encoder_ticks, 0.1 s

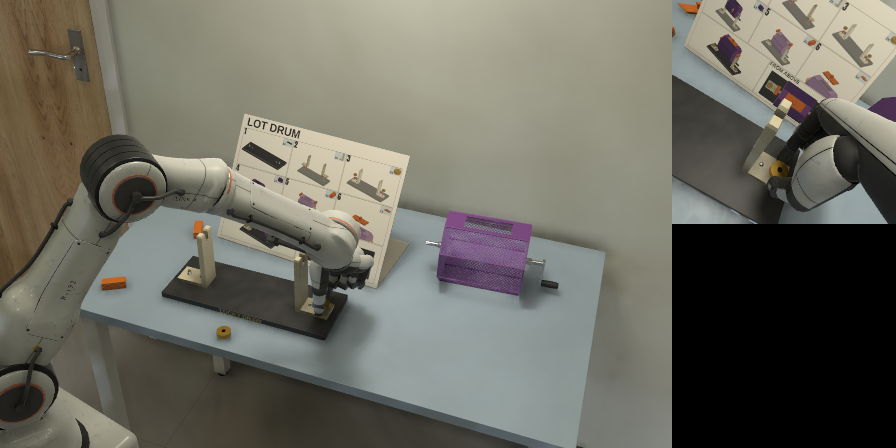R joints 26 31 98 37 44 -86, 665 -154 46, -8 13 -99, 96 26 -4, 11, tips 21 43 177, 22 87 179, 10 64 88, -14 62 79, -32 60 72. Torso joints 414. Base. Camera -356 -853 1116, 68 45 -58, 56 -83 1
2343,2400,3169,2471,2553,1072,11,21,43,177,22,87,179,10,64,88,-14,62,79,-32,60,72,414,0,0,2048

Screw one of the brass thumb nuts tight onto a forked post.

2335,2382,3198,2493,2496,1136,0,24,62,171,25,69,173,9,64,88,-15,62,79,-31,60,72,414,0,0,2048
